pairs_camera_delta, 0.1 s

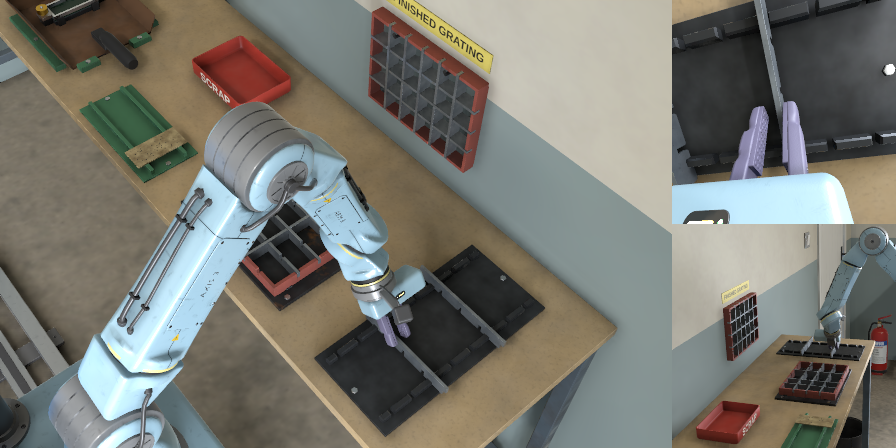R 90 176 1283, 33 85 40, -77 49 -41, 16. Base. Camera 1145, 0 -62 -78

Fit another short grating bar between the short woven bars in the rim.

position x=+0 y=+2 z=+3 rotation rx=+0.0 ry=+0.0 rz=+0.0 | base forward=+0 left=+0 turn_left=+0.0
